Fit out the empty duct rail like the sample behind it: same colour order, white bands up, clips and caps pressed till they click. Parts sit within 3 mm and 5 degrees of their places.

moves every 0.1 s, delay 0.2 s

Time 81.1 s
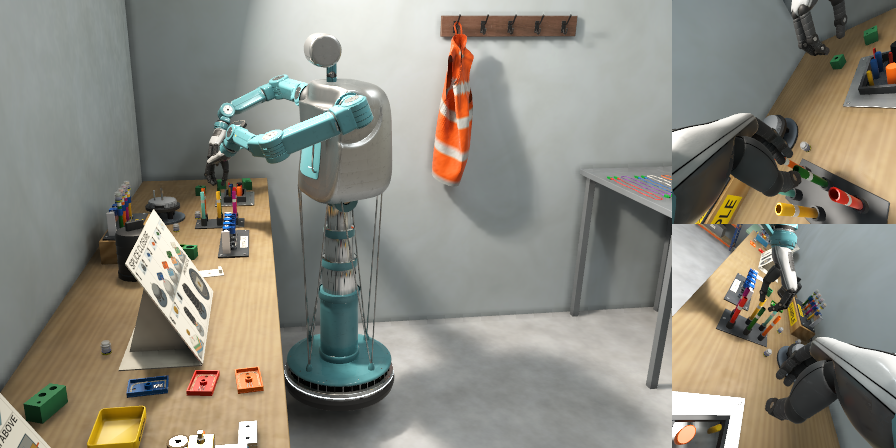C517 R373642919500600500462500408030t515524624i522569625m504570625e437569976 L384649858500600501592500462021t515472624i521435625m504435625e447600787

L501522500
L501520500t500497500i500503500m500503500
L500515500t500495500i500505500m500505500
L500509500t500495500i500505500m500505500
Lt500495500i500506500m500505500
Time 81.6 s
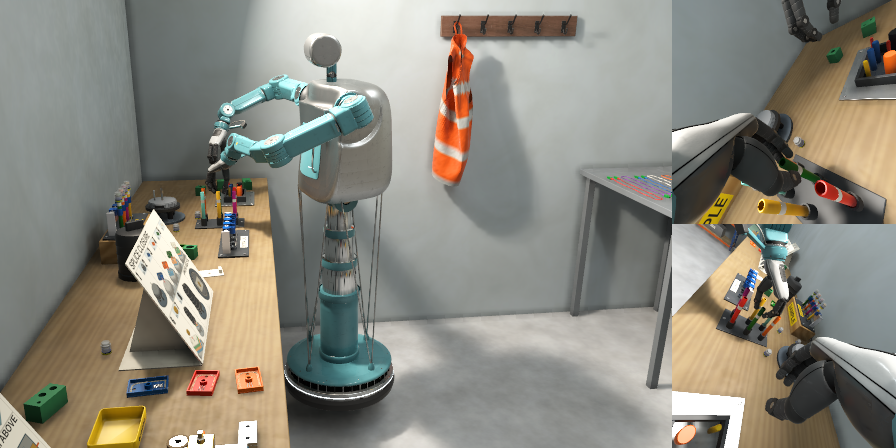C517 R373642919500600500462500408030t515524624i522569625m504570625e437569976 L384658858500600501592500462019t515470624i521437626m504436625e448604788

L500501500t500496500i500506500m500505500
Lt500496500i500506500m500505500
Lt500499500i500502500m500501500
Lt501495498i500503498m500501499
Lt501494498
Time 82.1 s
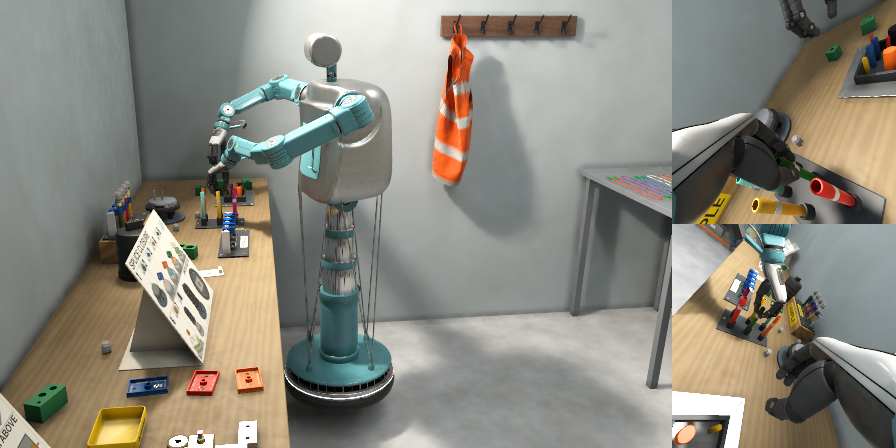C517 R373642919500600500462500408030t515524624i522569625m504570625e437569976 L384659858500600501592500462008t515466625i521444626m504443626e449605789

R500500498t500503500i499498500m500497500 L500498500t501493498i500504499m500503499
R499500487500501500500t501505499m500498499 L500486500t500494499
R498499474500503500500t502518495i499489497m500494498 L500471500
R498499458500505500500t500501500i500499500m500499500 L499454500e488468492
R497499446500507500500t501511497i500492498m500496499 L500443499e486455489
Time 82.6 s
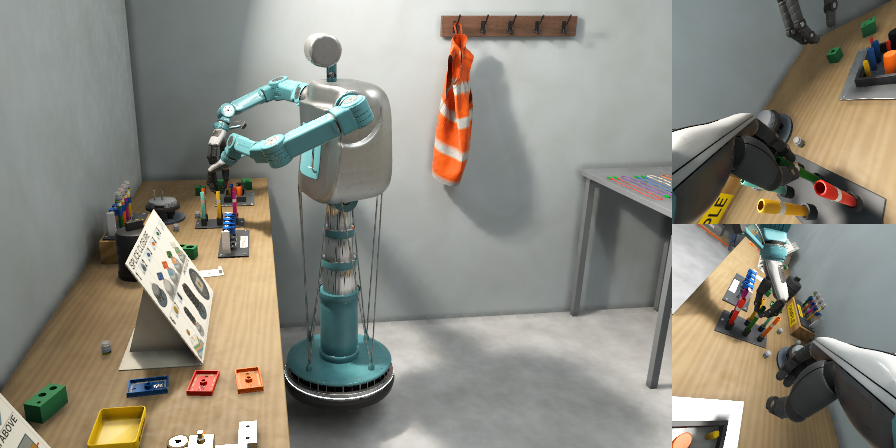C517 R373642915500600500461500408024t515528624i521567625m504568625e437571976 L384655858500600501592500462006t515465625i521444626m504443626e448605788

R496499441500508500500t499493502i501503501m500500501 L502439493e489451485
R496500439500508500500t500504499i500497499m500498499 L505443484e495463481
R496501439500507501500t499492502i500504501m500501501e471539464 L509454469e503478469
R496502439500507501500i500503501 L513466454500500499500
R496504440500507500500 L517478444
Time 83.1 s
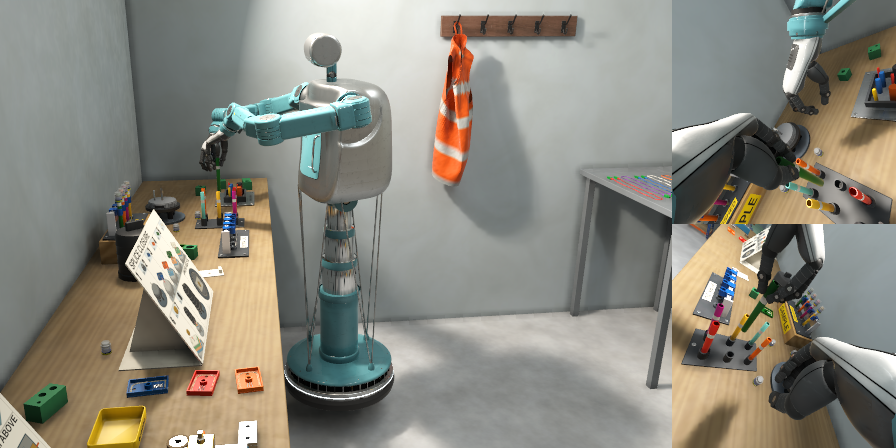C517 R371642886501600500450501414014t516534623i521562624m504564624e426592966 L385626854500600501592501462006t515465625i521444626m504443626e443585781

R497507443500507500500t500498501 L519489439
R498510455499506501500 L519498438
R498512470499504501500 L519504438
R499512486 L519508438e540503453
R500509496 L519512439
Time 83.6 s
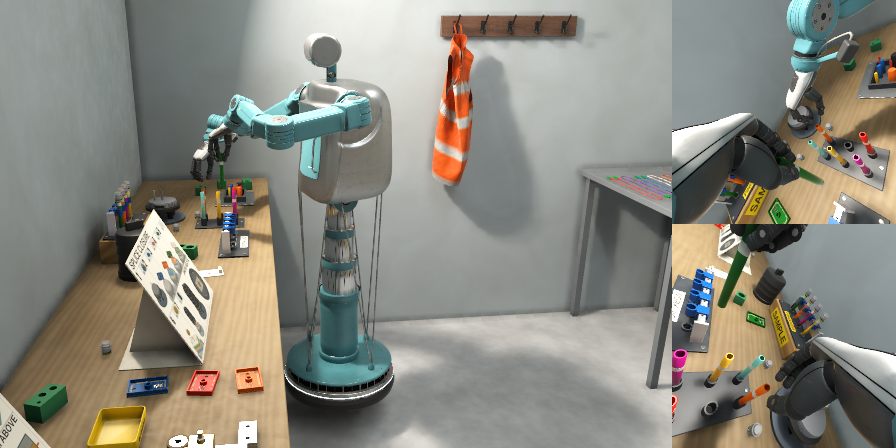C517 R370645857500600500440500420022t515528624i521565625m504565625e414608943 L395618823500600501592501462006t515465625i521444626m504443626e454582755

R501506500500500500500 L519515440
R500504501 L518517440
L517520441
L517522445
L514522458
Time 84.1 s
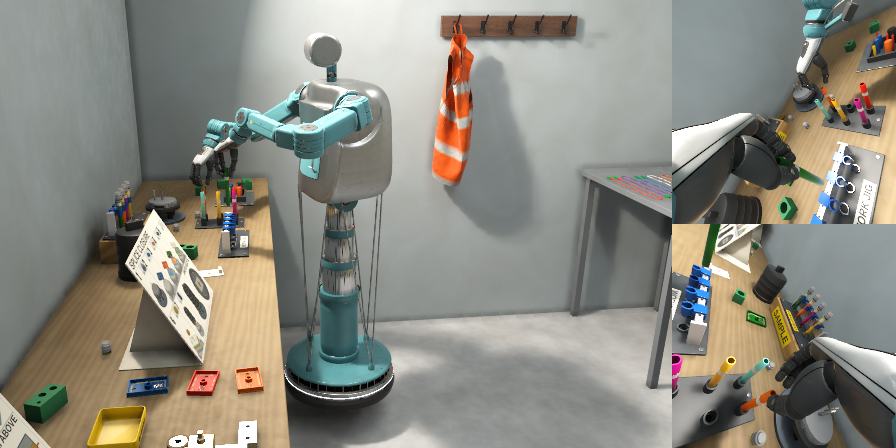C517 R369649855500600500439500421022t515528624i521565625m504565625e414611940 L405625790500600501592500462006t515465625i521444626m504443626e478585733

L509520472
L503515486e509500497
L500509495
L500505500
L500504501
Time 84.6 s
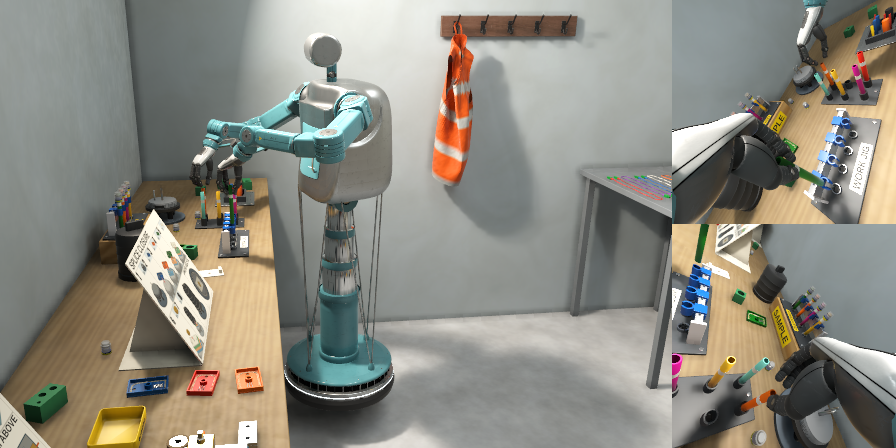C517 R369649855500600500439500421022t515528624i521565625m504565625e414611940 L410635774500600501592500462006t515465625i521444626m504443626e494588726

hold
L500501500
hold
hold
L500503501
L499505502
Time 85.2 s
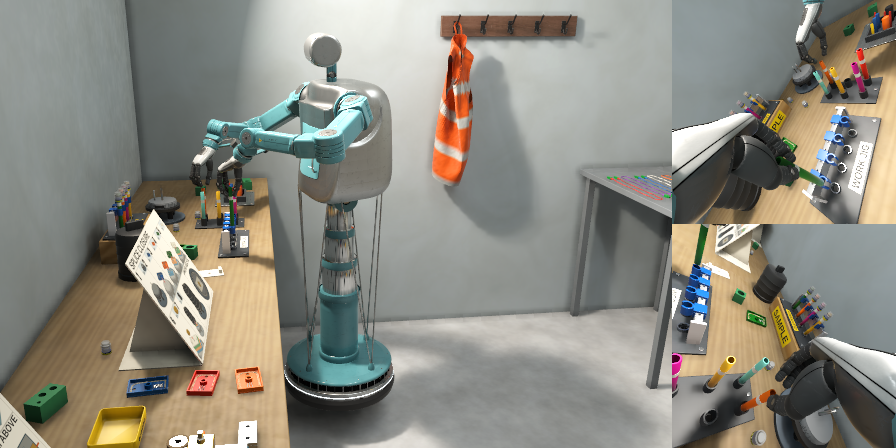C517 R369649855500600500439500421022t515528624i521565625m504565625e414611940 L410637774500600500592500462006t515465625i521444626m504443626e494588726

L499504502
L499503501
L500505500
L500507500
L500506500
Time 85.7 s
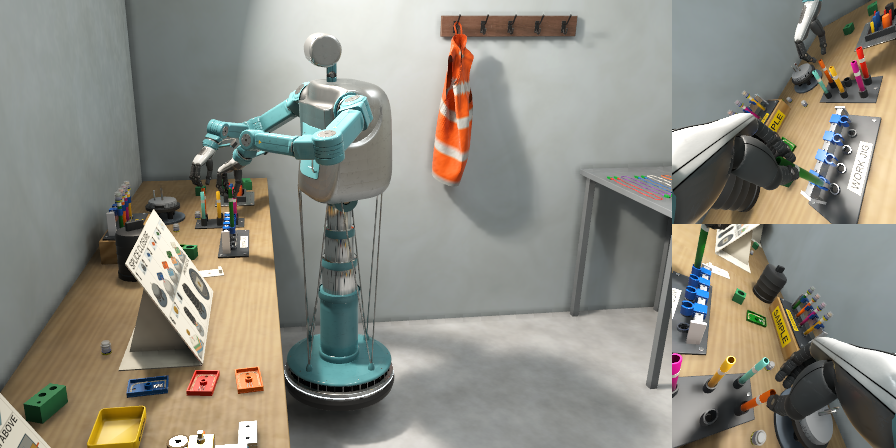C517 R369649855500600500439500421022t515528624i521565625m504565625e414611940 L409639774500600500592500462006t515465625i521444626m504443626e493589727

L500503500
hold
hold
L500509499
L500518499
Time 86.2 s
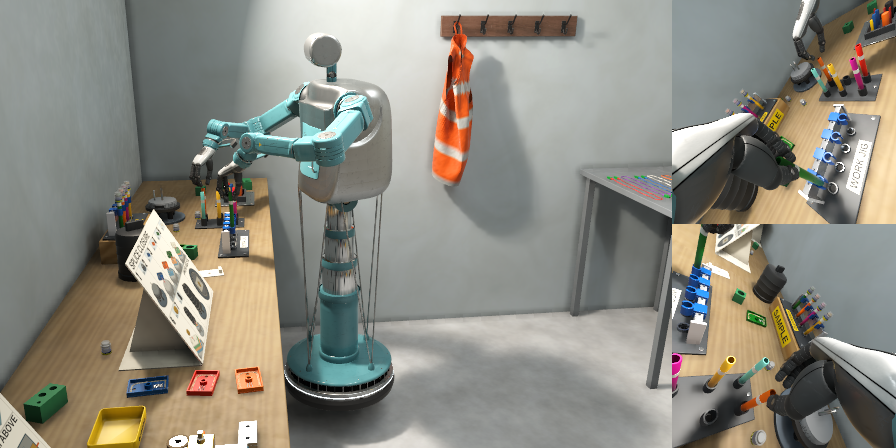C517 R369649855500600500439500421022t515528624i521565625m504565625e414611940 L410641774500600500592500462006t515465625i521444626m504443626e493590727

L501525500
L500527501500500501500
L500527500
L501523500
L501517500
